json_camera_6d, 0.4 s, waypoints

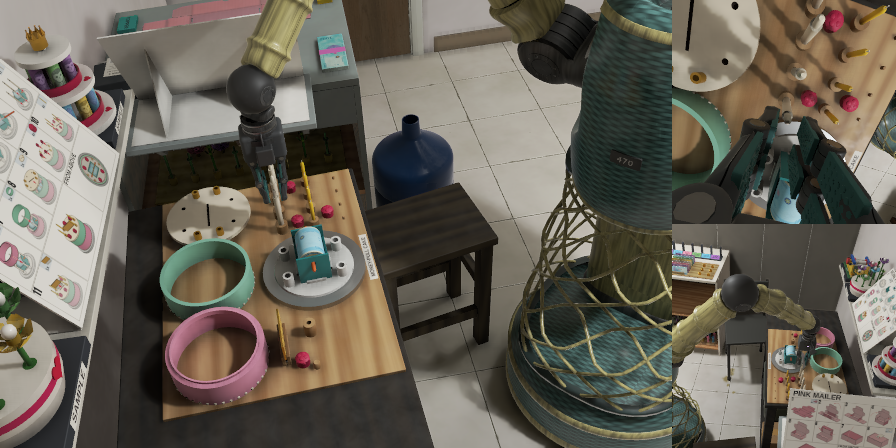R -124 -72 1484, 11 72 69, 98 -19 4, 21. Camera 1104, -11 -71 -69
{"arm": {"position": [-0.124, -0.072, 1.484], "rotation": [-0.163, -0.672, 0.722, 0.980, -0.192, 0.042], "gripper": 0.021}}

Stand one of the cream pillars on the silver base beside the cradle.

{"arm": {"position": [-0.122, -0.058, 1.495], "rotation": [-0.163, -0.674, 0.721, 0.981, -0.191, 0.043], "gripper": 0.021}}
